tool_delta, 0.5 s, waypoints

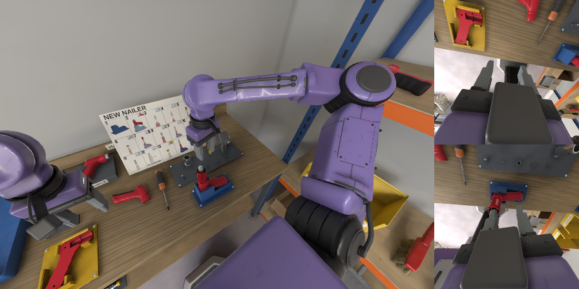R -40 375 329, -1 100 0, 68 1 73, 42. L -315 370 127, -2 100 1, 85 1 52, 56. Base. Head -34 46. Camera 621, 0 72 69, 100 0 0

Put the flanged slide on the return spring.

R569669589499500570500 L501501500500500500500 B500500500 E500500
